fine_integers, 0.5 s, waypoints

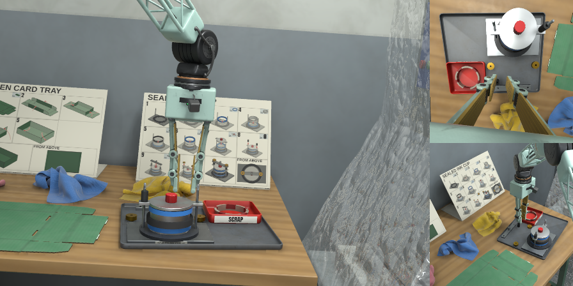R 795 -558 94, -2 1 -100, 1 100 1, 30. Camera -554 -596 451, 98 -2 -18, -1 -100 7
79470,-55787,9399,-107,-31215,-203,3004

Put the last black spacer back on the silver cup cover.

81694,-57068,6949,-102,-31445,43,3004
